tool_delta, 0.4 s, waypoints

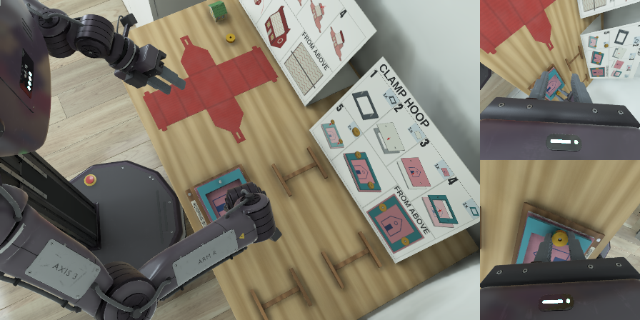R 29 1090 240, 0 100 0, -58 0 -82, 27. L -134 886 511, 65 76 -8, 75 -65 -11, 39. Base. Camera 1134, 2 94 35, 100 -2 0

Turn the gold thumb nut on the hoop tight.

R500500500501500607473 L500500500 B500500500
